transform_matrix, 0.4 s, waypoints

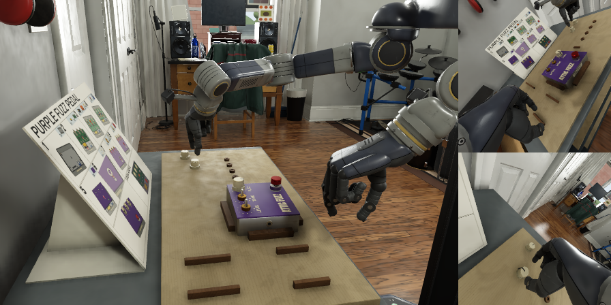R 598 -265 78, 0 -2 -100, 18 -98 2, 19, tips 15 23 124, 15 70 125, 6 43 74, -10 41 66, -21 39 60. L 397 226 131, 3 -1 -100, -91 42 -3, 16, tips 15 -25 124, 15 -69 126, 6 -43 74, -10 -40 66, -21 -39 59. Base. Camera 669 680 405, -17 -93 -34, -99 17 1
right matrix: 0.983 0.181 0.001 0.598 0.181 -0.983 -0.018 -0.265 -0.003 0.018 -1.000 0.078; gripper: 0.019; thumb: 0.015 0.023 0.124; index: 0.015 0.070 0.125; middle: 0.006 0.043 0.074; ring: -0.010 0.041 0.066; little: -0.021 0.039 0.060
left matrix: -0.416 -0.909 0.026 0.397 -0.910 0.415 -0.011 0.226 -0.001 -0.028 -1.000 0.131; gripper: 0.016; thumb: 0.015 -0.025 0.124; index: 0.015 -0.069 0.126; middle: 0.006 -0.043 0.074; ring: -0.010 -0.040 0.066; little: -0.021 -0.039 0.059
base: 0.000 0.000 0.000

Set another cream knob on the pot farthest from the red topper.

right matrix: 0.984 0.175 0.007 0.599 0.176 -0.984 -0.024 -0.266 0.003 0.025 -1.000 0.039; index: 0.015 0.071 0.125; ring: -0.010 0.041 0.065
left matrix: -0.416 -0.909 0.026 0.397 -0.909 0.416 -0.011 0.226 -0.001 -0.028 -1.000 0.131; gripper: 0.017; index: 0.015 -0.069 0.125; middle: 0.006 -0.044 0.073; ring: -0.010 -0.041 0.066
